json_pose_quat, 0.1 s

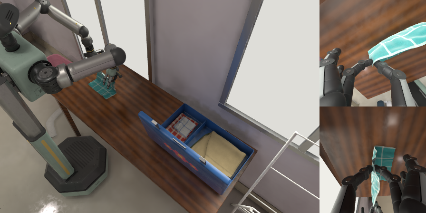R 523 -109 144, -1 14 -99, -100 0 1, 0, tips 0 -8 146, 23 78 145, 0 8 148, -23 77 145. L 530 106 147, 0 -5 -100, -58 -81 4, 0, tips 0 10 144, 23 -80 144, 0 -7 145, -23 -80 144. Base. Camera -194 -1165 1452, 46 39 -80, 64 -76 0
{"right": {"position": [0.523, -0.109, 0.144], "rotation": [0.048, -0.706, 0.705, 0.053], "gripper": 0.000, "thumb": [0.000, -0.008, 0.146], "index": [0.023, 0.078, 0.145], "middle": [0.000, 0.008, 0.148], "ring": [-0.023, 0.077, 0.145]}, "left": {"position": [0.530, 0.106, 0.147], "rotation": [0.021, 0.952, -0.305, 0.009], "gripper": 0.000, "thumb": [0.000, 0.010, 0.144], "index": [0.023, -0.080, 0.144], "middle": [0.000, -0.007, 0.145], "ring": [-0.023, -0.080, 0.144]}, "base": [0.000, 0.000, 0.000]}

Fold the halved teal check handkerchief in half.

{"right": {"position": [0.537, -0.109, 0.131], "rotation": [0.049, -0.706, 0.705, 0.051], "thumb": [0.000, 0.008, 0.138], "middle": [0.000, -0.017, 0.135], "ring": [-0.023, 0.078, 0.145]}, "left": {"position": [0.544, 0.106, 0.134], "rotation": [0.021, 0.952, -0.305, 0.011], "gripper": 0.001, "thumb": [0.000, 0.006, 0.142], "middle": [0.000, -0.002, 0.143], "ring": [-0.023, -0.079, 0.144]}}
